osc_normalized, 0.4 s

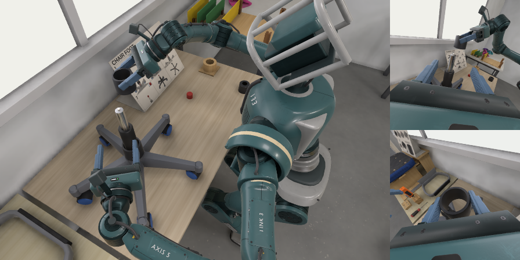R 509 191 458, 57 63 -53, 74 -67 0, 63. L 381 384 419, 62 -79 -3, -79 -62 0, 78. Base. Camera 39 607 955, 28 -54 -79, -89 -46 0

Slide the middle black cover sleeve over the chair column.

[-0.096, 0.391, 0.029, 0.015, -0.031, 0.178, 0.03, 0.000, 0.000, 0.000, 0.000, 0.000, 0.000, -0.41, 0.000, 0.000, 0.000]
